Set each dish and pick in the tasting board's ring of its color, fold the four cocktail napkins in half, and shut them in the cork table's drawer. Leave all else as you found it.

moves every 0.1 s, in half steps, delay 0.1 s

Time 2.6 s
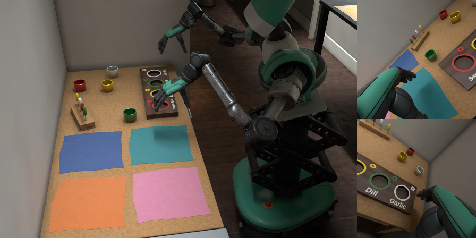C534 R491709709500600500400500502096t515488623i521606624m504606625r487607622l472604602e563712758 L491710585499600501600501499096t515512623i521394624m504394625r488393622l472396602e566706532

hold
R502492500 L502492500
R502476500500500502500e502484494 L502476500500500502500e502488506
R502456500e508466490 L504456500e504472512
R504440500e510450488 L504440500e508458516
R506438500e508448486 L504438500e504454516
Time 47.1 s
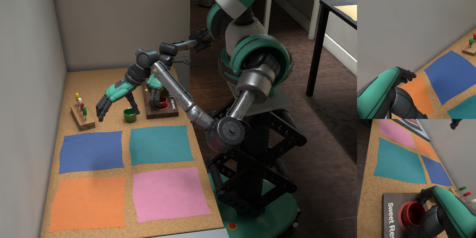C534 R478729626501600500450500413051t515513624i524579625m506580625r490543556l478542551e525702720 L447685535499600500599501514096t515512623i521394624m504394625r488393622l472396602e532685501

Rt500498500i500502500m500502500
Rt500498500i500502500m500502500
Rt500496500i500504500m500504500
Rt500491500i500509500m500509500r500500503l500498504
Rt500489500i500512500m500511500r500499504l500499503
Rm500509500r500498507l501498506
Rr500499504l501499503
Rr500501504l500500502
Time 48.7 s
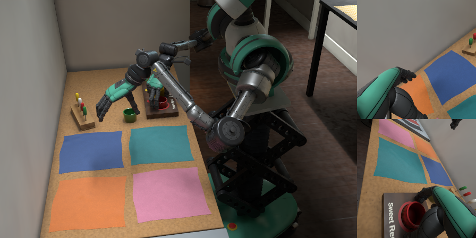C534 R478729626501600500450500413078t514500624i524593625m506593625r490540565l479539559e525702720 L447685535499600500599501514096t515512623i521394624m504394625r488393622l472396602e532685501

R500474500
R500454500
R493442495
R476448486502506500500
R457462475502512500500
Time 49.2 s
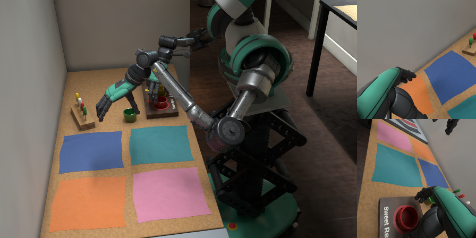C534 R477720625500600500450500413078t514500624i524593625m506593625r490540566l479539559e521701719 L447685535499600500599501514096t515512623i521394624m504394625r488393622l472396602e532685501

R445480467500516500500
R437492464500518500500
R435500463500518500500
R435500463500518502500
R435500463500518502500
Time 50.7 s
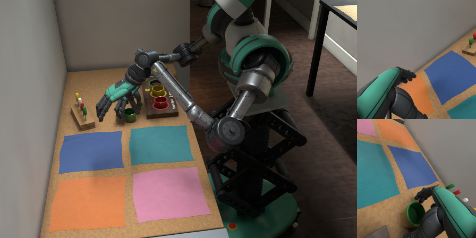C534 R447731608500600500427500432078t515500624i524593625m506593625r490540566l479539559e506708694 L447685535499600500599501514096t515512623i521394624m504394625r488393622l472396602e532685501

hold
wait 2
Rt500505500i500495500m500496500
Rt500506500i500494500m500495500
Ri500494500m500495500
Rt500505500i500494500m500495500
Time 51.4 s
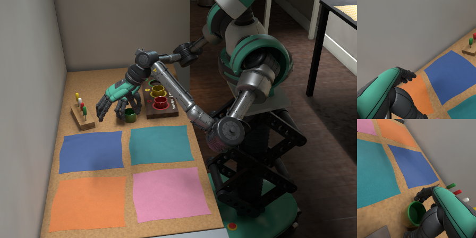C534 R446732608500600500427500432071t515503624i524589625m506590625r490540566l479539559e506708694 L447685535499600500599501514096t515512623i521394624m504394625r488393622l472396602e532685501

Rt500505500i500494500m500495500
Rt500505500i500494500m500495500
Rt500505500i500495500m500495500
Rt500505500i500495500m500495500
Rt500504500i500495500m500495500
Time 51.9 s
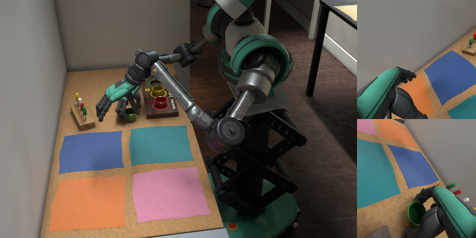C534 R446732608500600500427500432057t515510624i524581625m506583625r490540566l479539559e506708694 L447685535499600500599501514096t515512623i521394624m504394625r488393622l472396602e532685501

Rt500504500i500495500m500495500
Rt500499500i499500500m500498500
Rt501505500i499499500r500500499
Rt501511499i499496500m500497499r500500497l500500498
Rt501516498i500493499m500494498
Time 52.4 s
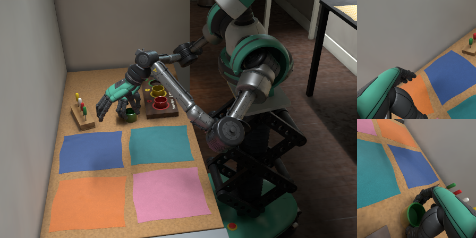C534 R446732608500600500427500432051t515512624i523578625m506579626r490540566l479539559e506708694 L447685535499600500599501514096t515512623i521394624m504394625r488393622l472396602e532685501

Rr500500497l501500497
Rt500515498i500491499m500492498r500500497
Rl501500498
Rr500500497l500500498
Rt501515498i499492499l500500498
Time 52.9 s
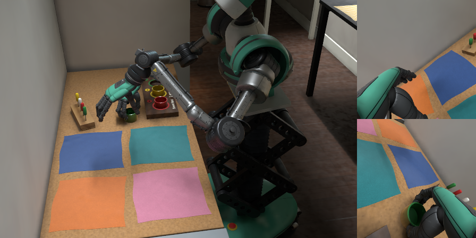C534 R446732608500600500427500432048t514514624i524577625m506579625r490540561l479540556e506708694 L447685535499600500599501514096t515512623i521394624m504394625r488393622l472396602e532685501

hold
R500490500r500501497l500501498
R500480500
R500458500
R500438502r500501498l500501498
R504426513
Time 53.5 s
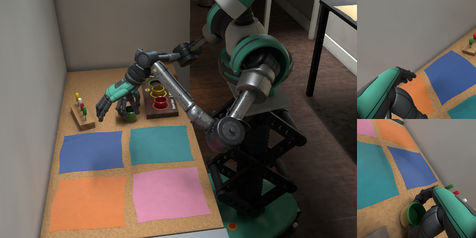C534 R447729608500600500427500432048t514514624i524577625m506579625r490541558l479541553e505707694 L447685535499600500599501514096t515512623i521394624m504394625r488393622l472396602e532685501

R512430528
R518450550t502515498r499502499
R524472567
R528490579
R528496581
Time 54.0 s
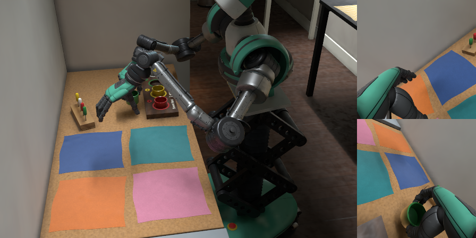C534 R450715617500600500427500432048t515514624i524577625m506579625r490543556l478541551e504703700 L447685535499600501599501514096t515512623i521394624m504394625r488393622l472396602e532685501

R528500579
R528500579
R528500579500500498500
R528500581
R530500582
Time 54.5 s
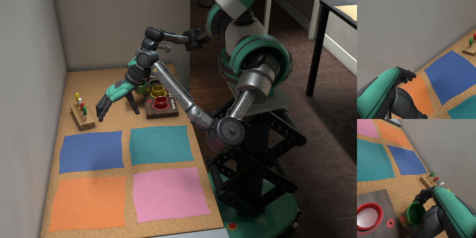C534 R457714637500600500427500431048t515514624i524577625m506579625r490543556l478541551e518699719 L447685535499600501599501514096t515512623i521394624m504394625r488393622l472396602e532685501

R530500582
R528500579
R528498577e580456545
R529498575e584496521
R530500578
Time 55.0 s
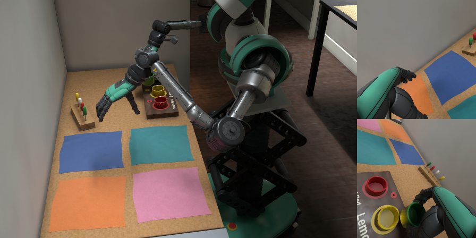C534 R464714657500600500427500431048t515514624i524577625m506579625r490543556l478541551e536685735 L447685535499600501599501514096t515512623i521394624m504394625r488393622l472396602e532684501

R526506577
R525514575
R518530553
R510542528
R503540509
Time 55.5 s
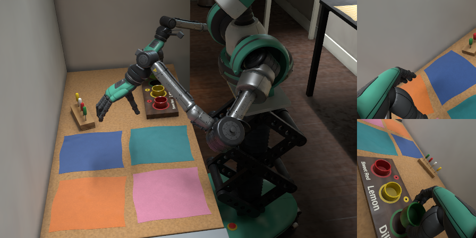C534 R470717674500600500428500431048t515514624i524577625m506579625r490543556l478541551e555693732 L447685535499600501599501514096t515512623i521394624m504394625r488393622l472396602e532685501

R500528502
R502514500500502500500
R502506500
hold
Rt500515498m500493499
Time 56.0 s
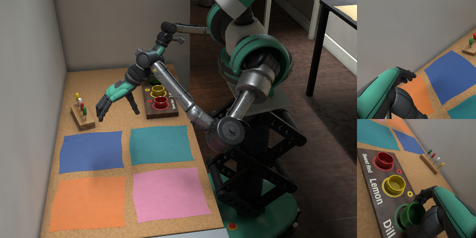C534 R470723675500600500427500432048t515514624i524577625m506579625r490543556l478541551e559695731 L447685535499600500599501514096t515512623i521394624m504394625r488393622l472396602e532684501

hold
hold
R500502498
R500504498
R500508498
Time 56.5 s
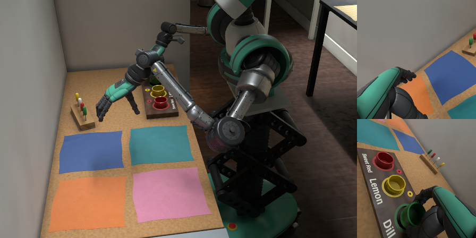C534 R470723675500600500427500432048t514514624i524577625m507579625r490543556l478541551e559695731 L447685535499600500599501514096t515512623i521394624m504394625r488393622l472396602e532684501

R500510498
R500512500
R500512500
R500512500
R500512500
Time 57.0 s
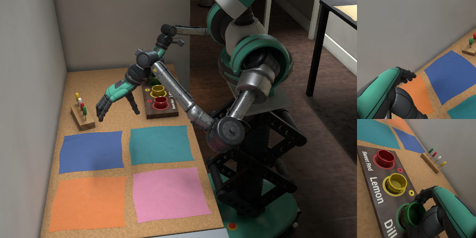C534 R470726675500600500427500432048t514514624i524577625m507579625r490543556l478541551e559696730 L447685535499600500599501514096t515512623i521394624m504394625r488393622l472396602e532684501

R500510500
R502510500
R502510500
R500510500
R500506500
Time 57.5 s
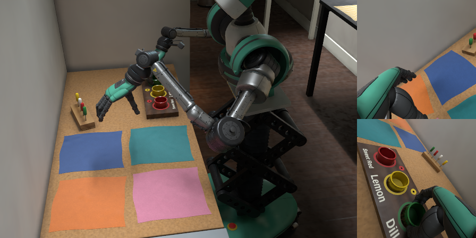C534 R470729675500600500427500432048t514514624i524577625m507579625r490543556l478541551e560697730 L447685535499600500599501514096t515512623i521394624m504394625r488393622l472396602e532684501

R500498500
hold
hold
hold
hold
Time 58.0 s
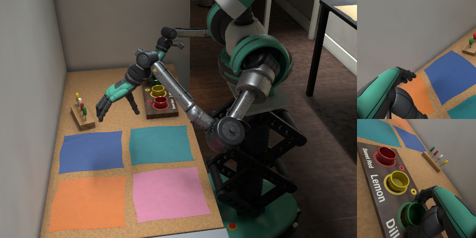C534 R470729675500600500427500432048t514514624i524577625m507579625r490543556l478541551e560696730 L447685535499600500599501514096t515512623i521394624m504394625r488393622l472396602e532685501

hold
Rt501509499i499496499m500496499
Rt500501500i500499500m500499500
Rt500499500i500501500m500501500
Rt500498500i500502500m500502500
Rt500498500i500502500m500502500
Rt500498500i500503500m500503500
Rt500493500i500509500m500507500r500499502l500499502
Rt500490500i500512500m500511500r500498506l501498505
Rt501492500r500499504l500499504
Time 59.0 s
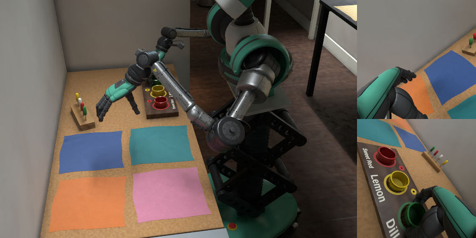C534 R470729675500600500427500432066t514506624i524587626m507587625r490542558l478540553e560696730 L447685535499600500599501514096t515512623i521394624m504394625r488393622l472396602e532684501

Rr500497504
Rr500498504l500500502
hold
hold
Rr500500502l500500502
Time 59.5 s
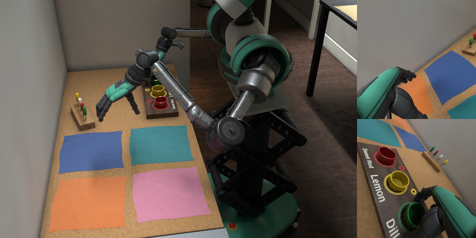C534 R470729675500600500427500432075t515502624i524591625m507592625r490539564l478540557e560696730 L447685535499600500599501514096t515512623i521394624m504394625r488393622l472396602e532684501

hold
Rr500501501
Rr500501501l501500501
hold
R500488500
R500474500l500499501
R496448497
R491428494
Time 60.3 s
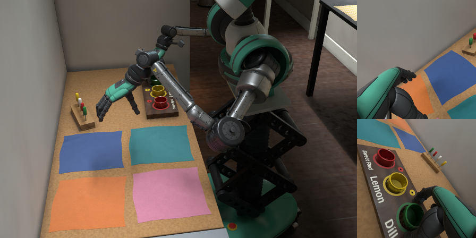C534 R470726675500600500427500432075t515502624i524591625m507592625r490540566l479539559e559696730 L447685535499600500599501514096t515512623i521394624m504394625r488393622l472396602e532684501

R469430481500502500500
R447450465500506500500
R436474459500508500500
R435486461500510500500
R437494464500510500500e423470498
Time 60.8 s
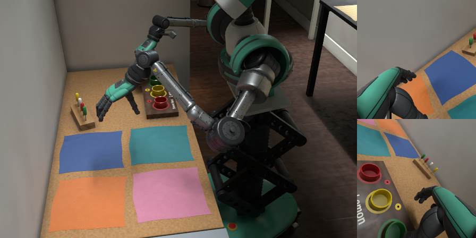C534 R460713668500600501424501435075t515502624i524591625m507592625r490540566l478539560e543686735 L447685535499600500599501514096t515512623i521394624m504394625r488393622l472396602e532684501

R433494461500510502500e422524469
R426492454498508502500e417558446
R421492447498508502500
R418490444500510502500
R418492444500510502500
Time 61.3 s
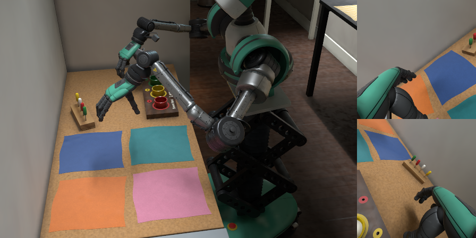C534 R442711658501600500419500441075t515502624i524591625m507592625r490540566l478539560e522690727 L447685535499600500599501514096t515512623i521394624m504394625r488393622l472396602e532684501

R417490446500510502500
R417490448500510502500
R417492448502510502500
R417492448502512502500
R417492446500512502500
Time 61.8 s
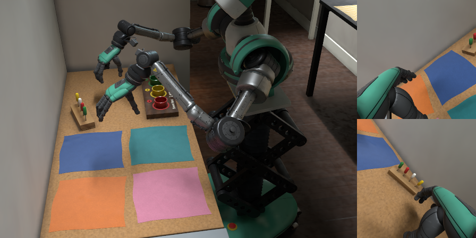C534 R421709644501600501414501448075t515502624i524591625m507592625r490540566l478539560e503694708 L447685535499600500599501514096t515512623i521394624m504394625r488393622l472396602e532684501

R417490448500512502500
R417492448500510502500
R419498451500510502500
R422504453
R431510461500504502500
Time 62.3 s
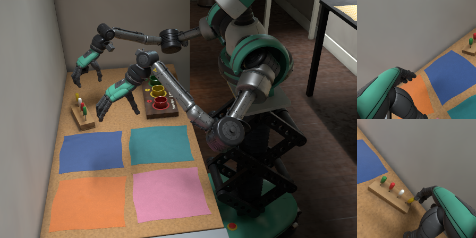C534 R401708631501600500410501456075t515502624i524591625m507592625r490540566l478539560e489688688 L447685535499600500599501514096t515512623i521394624m504394625r488393622l472396602e532684501

R444514469
R461514480
R476510488
R489506494
R496504497
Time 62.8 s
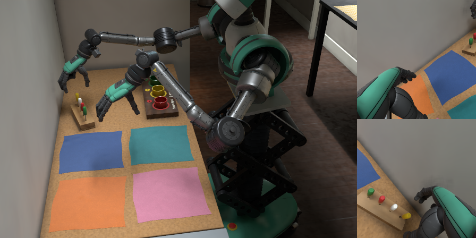C534 R390710625501600500410501457075t515502624i524591625m507592625r490540566l478539560e483681675 L447685535499600500599501514096t515512623i521394624m504394625r488393622l472396602e532684501

hold
hold
hold
R500504500t500506500i500495500m500495500
R500508500t500511500i500489500m500489500
R502518500t500513500i500488500m500488500
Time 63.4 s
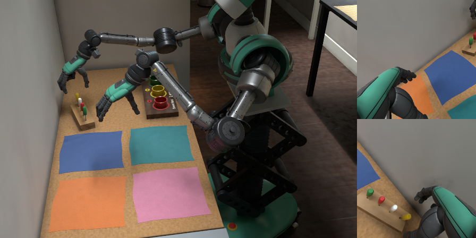C534 R389710625500600500410500457073t515502624i524591625m507591625r490540566l478539560e483682675 L447685535499600500599501514096t515512623i521394624m504394625r488393622l472396602e532684501

R502526500t500512500i500488500m500488500
R502530500t500501500i499499500m500499500
R500530500t500505500i499497500m500497500r500500499l501500499
R500526498t500501500i500497500m500496500r500500501l501500500
R500522498t500504500r500500501
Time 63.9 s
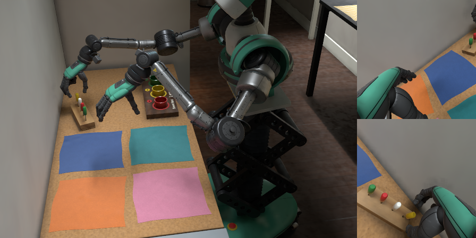C534 R390717625500600500410500457049t515515624i523579625m507580625r490540566l478539559e484684675 L447685535499600500599501514096t515512623i521394624m504394625r488393622l472396602e532684501

R502514500t500501500i500499500m500499500r500500501
R502510500t500508499i500496499m500497499r500500498l500500499
Rt499500500i500499500m500499500r500500499l500501500
Rt500505499i500496499m500496499r500500499l500500499
Rt500498500i500501500m500501500r500500501l500500501
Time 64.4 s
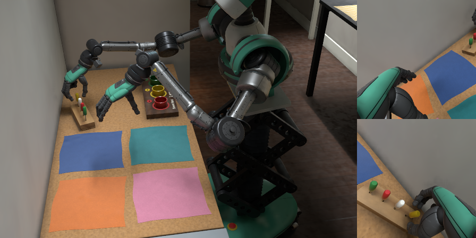C534 R390720625500600500410500457037t515521624i524573625m507574625r490540565l479539559e485686674 L447685535499600500599501514096t515512623i521394624m504394625r488393622l472396602e532684501

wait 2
Rt500504501i500496501m500496501
Ri500496500
Ri500496500m500495500
Rt500505500i500494500m500494500
Rt500505499i500496500m500494499
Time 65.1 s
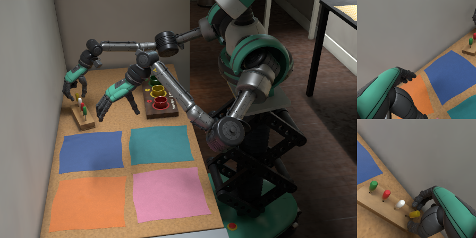C534 R390720625500600500410500457031t515524625i524570625m507570626r490540566l479539560e485686674 L447685535499600500599501514096t515512623i521394624m504394625r488393622l472396602e532684501

Rt500505500i500495500m500495500
Rt500505500i500495500m500495500
Ri500495500m500495500
Rt500504500i500495500m500495500
Rt500505500i500495500m500495500
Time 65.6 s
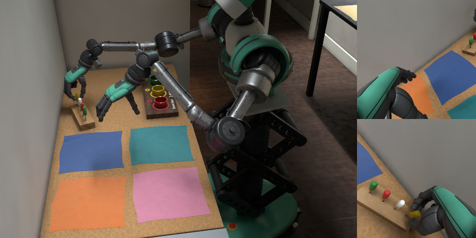C534 R390720625500600500410500457015t515531625i524562625m507561625r490540566l479539560e485686674 L447685535499600500599501514096t515512623i521394624m504394625r488393622l472396602e532684501

Rt500505500i500495500m500495500
Rt500505500i500495500m500495500
Rt499500500i500494500m500500499
Ri500494500
Rt500506498i499499499m499496498
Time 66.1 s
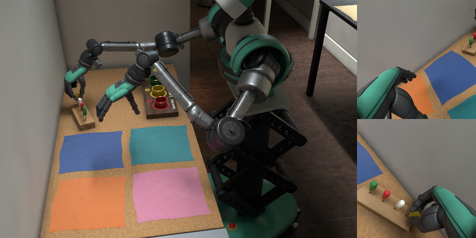C534 R390720625500600500410500457008t516534625i524555626m507558626r490540566l479539560e485686674 L447685535499600500599501514096t515512623i521394624m504394625r488393622l472396602e532684501

Rt501511497i499499499m499494499r500500498l500500498
Rt501512497i499498498m499493499r500500497l501500497
Ri499496498m500494498
Rt500509497r500500497l501501497
Rm500493497r500500497
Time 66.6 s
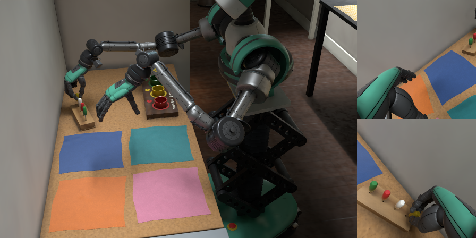C534 R390720625500600500410500457005t516535625i524554625m506557626r490540564l479539557e485686674 L447685535499600500599501514096t515512623i521394624m504394625r488393622l472396602e532684501

Rt499509497i499497499l500500498
Rr500500497l500500498
hold
Rr500501497l500501498
R500494502
R502486502
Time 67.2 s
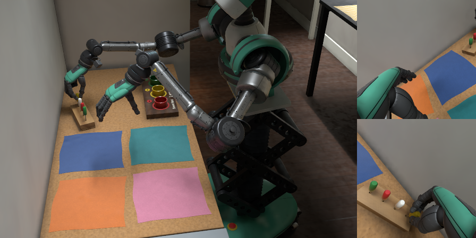C534 R390720625500600500410500457005t515535625i523554625m506557626r490540559l479540554e485686675 L447685535499600500599501514096t515512623i521394624m504394625r488393622l472396602e532684501

R502470502i500498499r500501499l500501498
R504458503
R509444506
R521440509t498509497r499501499
R541454521500496500500
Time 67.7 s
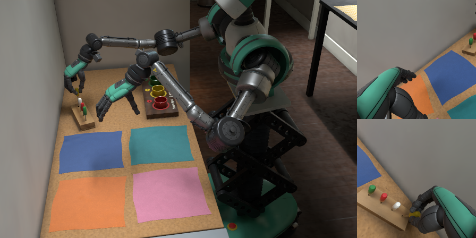C534 R391713625500600500410500457005t515535625i524554625m506557626r490541557l478541551e484684676 L447685535499600500599501514096t515512623i521394624m504394625r488393622l472396602e532684501

R564480532500490500500t499510497m499492496e524526569
R577496541500486500500t499511497r500501499
R583500541500484498500t499512496i499497499m500491495
R583500539498486498500m500491495
R583502539498486498500
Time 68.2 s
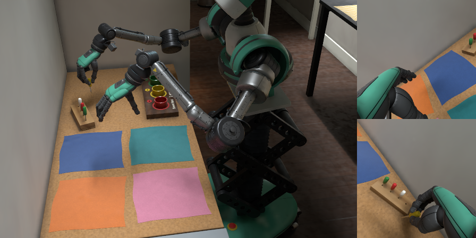C534 R405707633499600500413499450005t515535624i524554625m506557626r490543556l478541551e490689691 L447685535499600500599501514096t515512623i521394624m504394625r488393622l472396602e532685501

R583502539500486498500m499490495
R583502541500486498500
R583500541500486498500
R581500541498486498500
R581500539498486498500
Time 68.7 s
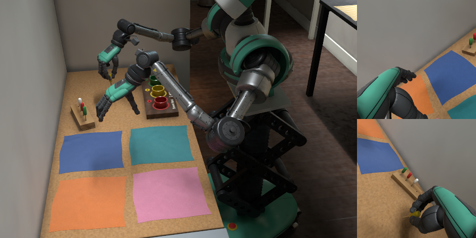C534 R428707644499600500420499440005t515535624i524553625m506557626r490543556l478541551e505694712 L447685535499600501599501514096t515512623i521394624m504394625r488393622l472396602e532685501

R581500539500486498500
R581500541500484498500
R579502541500482498500
R577510539498486498500
R573516536498490498500
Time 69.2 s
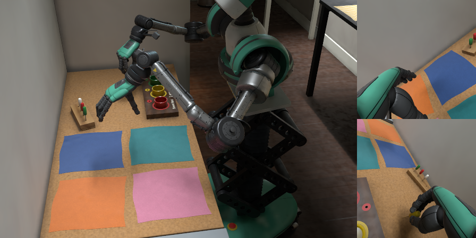C534 R446707653499600500428499431005t515535624i524553625m506557626r490543556l478541551e518691724 L447685535499600501599501514096t515512623i521394624m504394625r488393622l472396602e532685501

R564520530500494498500
R551518524500494498500
R536514516
R521510509500496498500i500498500
R509504506
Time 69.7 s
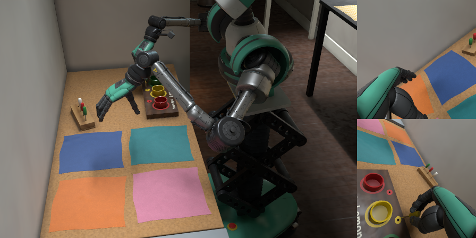C534 R460711660500600500432500426005t515535624i524553625m506557626r490543556l478541551e535683735 L448685535499600501599501514096t515512623i521394624m504394625r488393622l472396602e532685501

hold
hold
hold
R500500500
R498502498
R498504498
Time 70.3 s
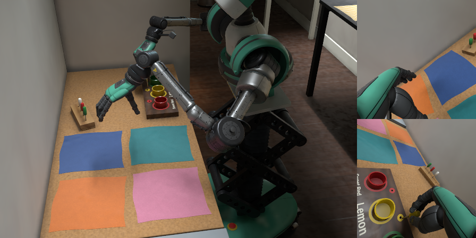C534 R461712660500600500433500426005t515535624i524553625m506557626r490543556l478541551e536683735 L447685535499600500599501514096t515512623i521394624m504394625r488393622l472396602e532684501

R497506495
R499506496
R498506498
R500508500
R500510500
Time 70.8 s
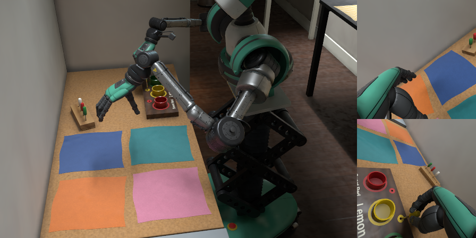C534 R461713660500600500433500426005t515535624i524553625m506557626r490543556l478541551e535684735 L447685535499600500599501514096t515512623i521394624m504394625r488393622l472396602e532684501

R500510500
R500508500
R500508500
R500508498
R500510498t498511497
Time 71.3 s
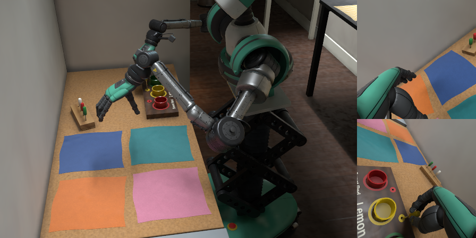C534 R461715660500600500433500426005t515535624i524553625m506557626r490543556l478541551e536685735 L447685535499600500599501514096t515512623i521394624m504394625r488393622l472396602e532684501

R500508500
R502510502
R502508500
R500508500
R500508500
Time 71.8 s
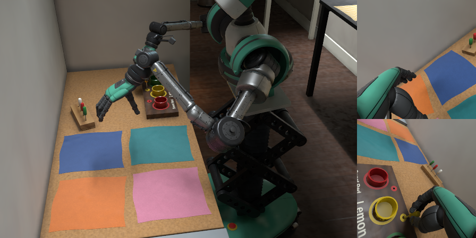C534 R461718660500600500433500426005t514535625i524553625m506557626r490543556l478541551e536685735 L447685535499600500599501514096t515512623i521394624m504394625r488393622l472396602e532684501

R500510500
R502510498
R500508498
R500508500
R500508500
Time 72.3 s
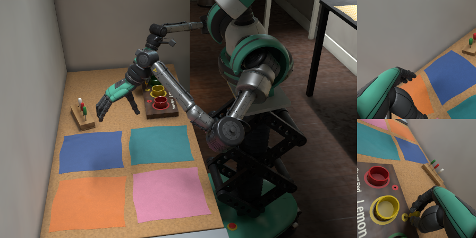C534 R461720659500600500433500426005t514535625i524553625m506557626r490543556l478541551e537686734 L447685535499600500599501514096t515512623i521394624m504394625r488393622l472396602e532684501

R500498500
R500498500
hold
hold
hold
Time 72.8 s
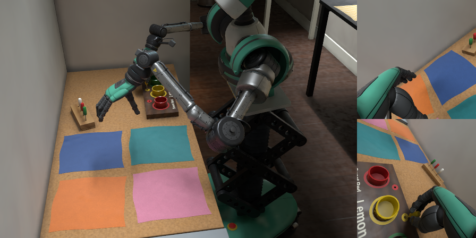C534 R461721659500600500433500426005t514535625i524553625m506557625r490543556l478541551e537686734 L447685535499600500599501514096t515512623i521394624m504394625r488393622l472396602e532685501

hold
Rt499510497i499499499m500492496
Rt500504499i499500500m500497499
Rt500499500i500501500m500501500
hold
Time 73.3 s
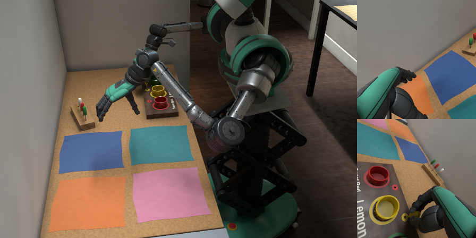C534 R461721659500600500433500426005t514535625i524553625m507557626r490543556l478541551e537686734 L447685535499600500599501514096t515512623i521394624m504394625r488393622l472396602e532684501

Rt500498500i501502500m500501500
Rt500498500i500503500m500502500
Rt500495500i500507500m500505500r500500501l500500501
Rt500491499i500513500m500510499r500499502l500500503
Rt501487499i500517500m500514499r500498506l500499503
